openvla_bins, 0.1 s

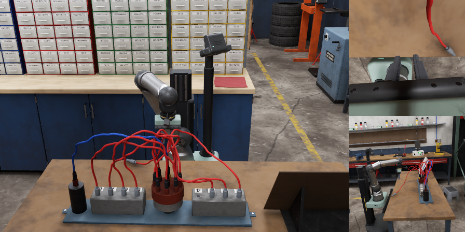R -31 109 1634, -2 86 51, -100 1 -6, 25. Base. Camera 917, -2 -91 -41

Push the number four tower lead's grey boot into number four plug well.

116 135 135 143 109 124 57 128 128 128
